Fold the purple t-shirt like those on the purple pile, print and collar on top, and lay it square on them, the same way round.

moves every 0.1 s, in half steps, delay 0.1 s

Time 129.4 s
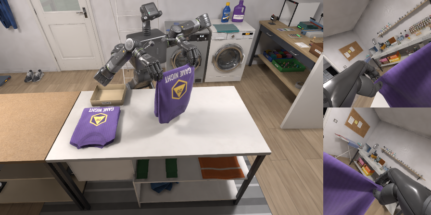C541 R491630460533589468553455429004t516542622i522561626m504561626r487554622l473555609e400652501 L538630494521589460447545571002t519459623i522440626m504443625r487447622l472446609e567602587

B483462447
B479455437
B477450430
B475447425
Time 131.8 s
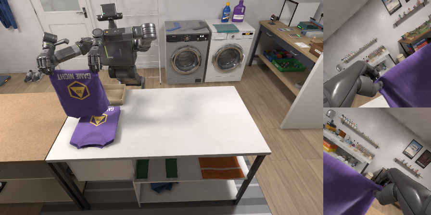C541 R343630479511589455507455411004t514542622i522561626m504561626r487554622l473555609e291652561 L401630484497589454493545589002t520459623i522440626m504443625r487447622l472446609e478602547

hold
hold
hold
hold
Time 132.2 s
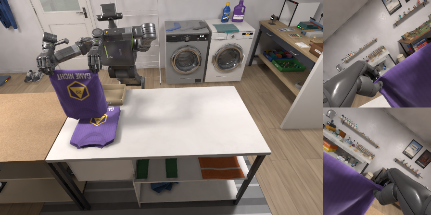C541 R343630480511589455507454411004t514542622i522561626m504561626r487554622l473555609e291652561 L401630484497589454493545589002t520459623i522440626m504443625r487447622l472446609e478602547

hold
hold
hold
hold
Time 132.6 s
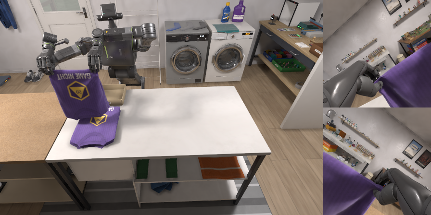C541 R343630479511589455507454411004t514542622i522561626m504561626r487554622l473555609e291652561 L401630484497589454493545589002t520459623i522440626m504443625r487447622l472446609e478602547

hold
hold
hold
hold
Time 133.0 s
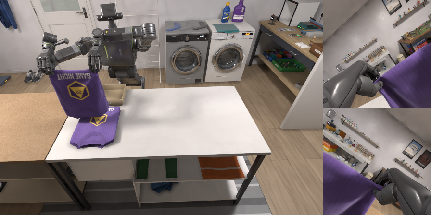C541 R343630479511589455507454411004t514542622i522561626m504561626r487554622l473555609e291652561 L401630484497589454493545589002t520459623i522440626m504443625r487447622l472446609e478602547

hold
hold
hold
hold
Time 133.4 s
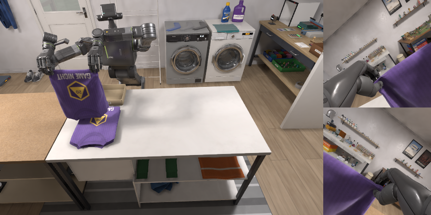C541 R343630479511589455507454411004t514542622i522561626m504561626r487554622l473555609e291652561 L401630484497589454493545589002t520459623i522440626m504443625r487447622l472446609e478602547

hold
hold
hold
hold
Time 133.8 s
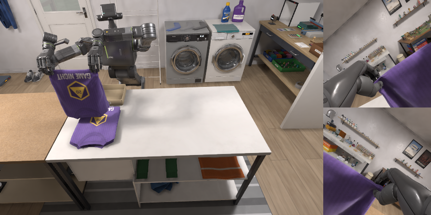C541 R343630479511589455507454411004t514542622i522561626m504561626r487554622l473555609e291652561 L401630484497589454493545589002t520459623i522440626m504443625r487447622l472446609e478602547

hold
hold
hold
hold
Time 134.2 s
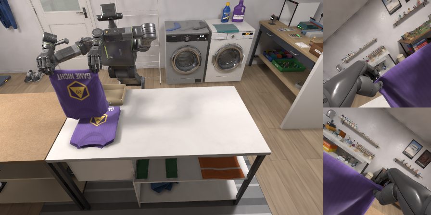C541 R343630479511589455507454411004t514542622i522561626m504561626r487554622l473555609e291652561 L401630484497589454493545589002t520459623i522440626m504443625r487447622l472446609e478602547

hold
hold
hold
hold
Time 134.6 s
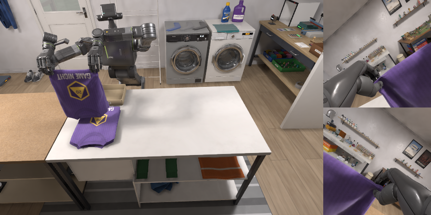C541 R343630479511589455507454411004t514542622i522561626m504561626r487554622l473555609e291652561 L401630484497589454493545589002t520459623i522440626m504443625r487447622l472446609e478602547

hold
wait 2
R507502493 L505500493
R512502482498502502500 L510500481498502500500
R515502472 L514502470496502501500
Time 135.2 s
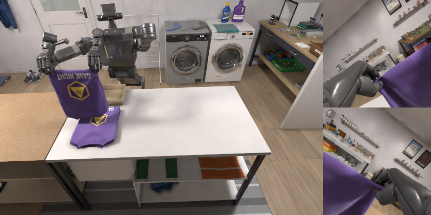C541 R343630479511589455507454411004t514542622i522561626m504561626r487554622l473555609e292652561 L401630483497589454493545589002t520459623i522440626m504443625r487447622l472446609e478602547

R514500470496502501500 L517502466
R517500466 L517502465496500499500
R515500464494502499500 L517500463496500499500
R518500461 L516500458494502499500
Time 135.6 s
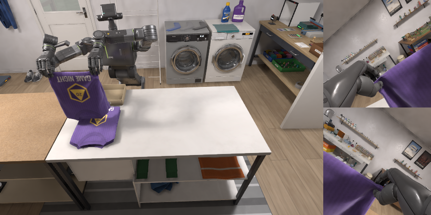C541 R346630472510588454506453412004t514542622i522561626m504561626r487554622l473555609e296652557 L403630476496588453494547588002t520459623i522440626m504443625r487447622l472446609e480604546

R516502458494502499500 L519502455494502501500e503508496
R519502455 L519502451494502501500
R519500455494502501500 L519500451
R517498452494502501500 L518500450496502499500
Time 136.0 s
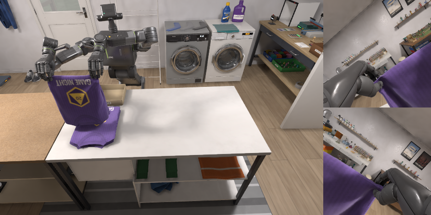C541 R349630462510587451505450413004t514542622i522561626m504561626r487554622l473555609e303651552 L407630465496586449495550586002t520459623i522440626m504443625r487447622l472446609e480608544

R515500452494502501500 L518500450494502499500
R516502450494500499500 L516502448492500500500
R516500450492500499500 L514502448494500501500e487510492
R514502450494502499500 L512502447494502501500e483508491
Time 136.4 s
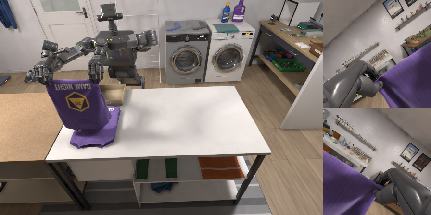C541 R351630452509585448505448415004t514542622i522561626m504561626r487554622l473555609e308651548 L409630455496585447496553585002t520459623i522440626m504443625r487447622l472446609e479610542

R511500451494502501500 L512500449494502501500
R511502453494502501500 L514502450494500499500
R511502453494500499500 L513504452494500499500
R511504453494502499500 L511504453
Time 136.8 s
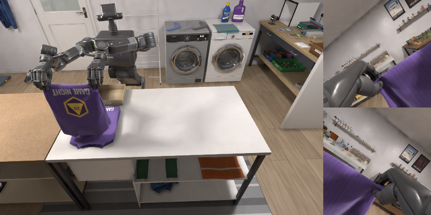C541 R354630441509583445504444417004t514542622i522561626m504561626r487554622l473555609e315649545 L412630444496583444496556583002t520459622i522440626m504443625r487447622l472446609e476613540

R511504455494502499500 L511506453494500501500
R510504459494502501500 L508504457
R507504461494500501500 L508504459494502501500
R507506465 L505504462
